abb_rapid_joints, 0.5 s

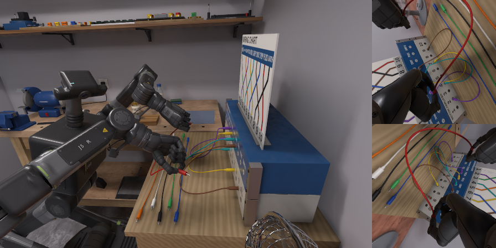R joints 145 57 -101 118 78 -70 -23, 547 -241 157, 65 -50 -57, 43 86 -28, 1, tips 18 35 106, 19 57 108, 6 45 63, -10 44 55, -22 42 50. L joints 148 19 -101 105 79 -79 6, 542 51 173, 56 61 -56, -56 78 28, 1, tips 18 -35 107, 19 -57 108, 7 -45 63, -10 -43 55, -22 -42 51. Torso joints 136. Base. Camera 612 -694 513, -9 91 -41, 100 8 -4
T_ROB_R: MoveAbsJ [145.1,56.6,-101.2,118.2,78.3,-69.6,-23.4], vmax, fine, tool0;
T_ROB_R: g_MoveTo 1.3;
T_ROB_R: Set_thumb [18.0,34.7,106.1];
T_ROB_R: Set_index [18.9,56.7,108.3];
T_ROB_R: Set_middle [6.2,45.2,62.7];
T_ROB_R: Set_ring [-10.1,43.5,55.2];
T_ROB_R: Set_little [-21.8,42.4,50.3];
T_ROB_L: MoveAbsJ [147.8,19.3,-101.2,104.5,78.7,-79.4,6.4], vmax, fine, tool0;
T_ROB_L: g_MoveTo 0.9;
T_ROB_L: Set_thumb [18.2,-35.1,106.9];
T_ROB_L: Set_index [18.7,-56.8,108.5];
T_ROB_L: Set_middle [6.6,-45.2,62.5];
T_ROB_L: Set_ring [-9.9,-43.2,55.4];
T_ROB_L: Set_little [-21.8,-42.4,50.8];
Set_torso [135.6];
Set_base [0.0,0.0,0.0];

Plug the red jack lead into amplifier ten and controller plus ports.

T_ROB_R: MoveAbsJ [136.6,58.3,-99.1,106.0,93.6,-55.3,-59.9], vmax, fine, tool0;
T_ROB_R: g_MoveTo 0.0;
T_ROB_R: Set_thumb [20.0,50.6,97.1];
T_ROB_R: Set_index [21.8,41.7,98.3];
T_ROB_R: Set_middle [6.2,45.2,62.8];
T_ROB_R: Set_ring [-10.3,42.9,55.6];
T_ROB_R: Set_little [-22.0,42.6,50.7];
T_ROB_L: MoveAbsJ [142.0,14.0,-98.0,92.5,79.3,-67.7,-12.5], vmax, fine, tool0;
T_ROB_L: g_MoveTo 0.0;
T_ROB_L: Set_thumb [20.2,-52.1,95.9];
T_ROB_L: Set_index [21.5,-40.9,98.5];
T_ROB_L: Set_middle [6.6,-45.2,62.6];
T_ROB_L: Set_ring [-10.2,-42.8,55.6];
T_ROB_L: Set_little [-22.0,-42.3,51.1];
Set_base [-0.1,0.0,0.0];
